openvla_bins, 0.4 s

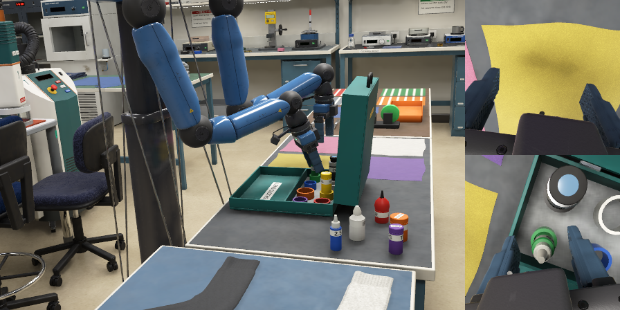R 266 32 1712, 40 86 31, 19 26 -95, 56. L 333 -69 1925, 7 96 28, -48 27 -83, 94. Base. Camera 586, -6 -96 -28

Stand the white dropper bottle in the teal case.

106 96 106 128 132 129 152 128 128 128 128 128 128 255 128 128 128
